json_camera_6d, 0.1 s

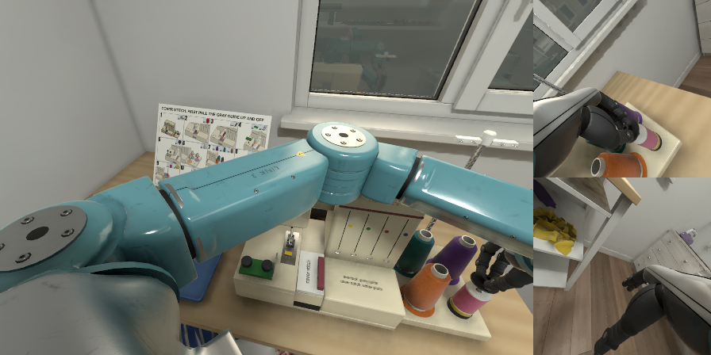R 426 656 227, 0 80 60, 79 -37 49, 96, tips 15 -12 123, 21 106 124, 4 106 125. L 403 183 407, 1 80 60, -46 53 -71, 7, tips 15 -37 124, 24 -58 125, 6 -59 125. Base. Head 52 37. Camera 1339, 0 -80 -60
{"right": {"position": [0.426, 0.656, 0.227], "rotation": [-0.617, -0.472, 0.630, 0.787, -0.370, 0.493], "gripper": 0.096, "thumb": [0.015, -0.012, 0.123], "index": [0.021, 0.106, 0.124], "middle": [0.004, 0.106, 0.125]}, "left": {"position": [0.403, 0.183, 0.407], "rotation": [0.887, 0.272, -0.374, -0.462, 0.533, -0.709], "gripper": 0.007, "thumb": [0.015, -0.037, 0.124], "index": [0.024, -0.058, 0.125], "middle": [0.006, -0.059, 0.125]}, "base": [0.000, 0.000, 0.000], "head": [0.907, 0.644]}

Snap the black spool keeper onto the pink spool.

{"right": {"position": [0.425, 0.656, 0.227], "rotation": [-0.617, -0.472, 0.630, 0.787, -0.370, 0.493], "gripper": 0.096, "thumb": [0.015, -0.012, 0.123], "index": [0.021, 0.106, 0.124], "middle": [0.004, 0.106, 0.125]}, "left": {"position": [0.404, 0.186, 0.408], "rotation": [0.887, 0.275, -0.372, -0.462, 0.523, -0.716], "gripper": 0.000, "thumb": [0.016, -0.046, 0.121], "index": [0.022, -0.052, 0.123], "middle": [0.007, -0.056, 0.124]}, "base": [0.000, 0.000, 0.000], "head": [0.907, 0.644]}
